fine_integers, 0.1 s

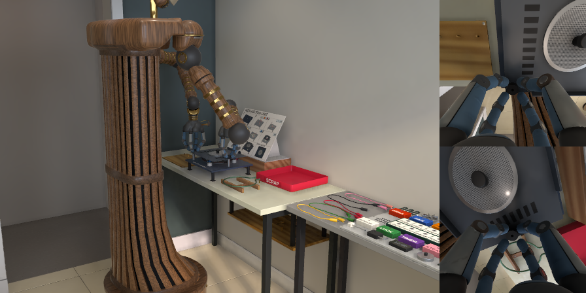R 446 -116 138, 0 1 -100, 24 -97 -1, 33, tips 0 -26 179, 26 0 179, 0 27 179, -26 0 179. L 371 138 138, 0 0 -100, 63 -78 0, 32, tips 0 26 179, 26 0 180, 0 -26 179, -27 0 180. Base. Camera -1233 -2184 789, 60 77 -22, 79 -61 0
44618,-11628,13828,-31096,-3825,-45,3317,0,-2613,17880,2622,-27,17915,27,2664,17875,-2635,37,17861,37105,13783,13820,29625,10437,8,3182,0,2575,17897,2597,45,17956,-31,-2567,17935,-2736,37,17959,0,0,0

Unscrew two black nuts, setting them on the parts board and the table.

44551,-11459,13822,-31098,-3968,-68,2967,0,-2411,17735,2104,-27,17666,27,2243,17676,-2216,37,17662,37108,13802,13802,29603,10565,-63,2551,0,2160,17836,1936,45,17655,-31,-1910,17632,-2063,37,17648,5,-4,-4
